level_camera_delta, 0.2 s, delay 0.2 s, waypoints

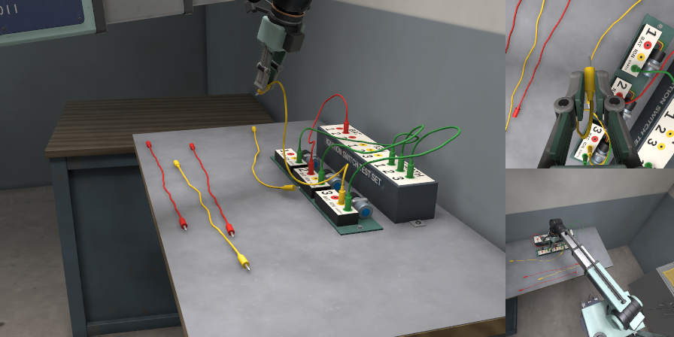R 26 250 1162, -26 93 28, 72 -1 69, 10. Base. Camera 478, 0 35 94, 100 0 0

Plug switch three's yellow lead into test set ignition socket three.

R608434514467466458490 B500500500
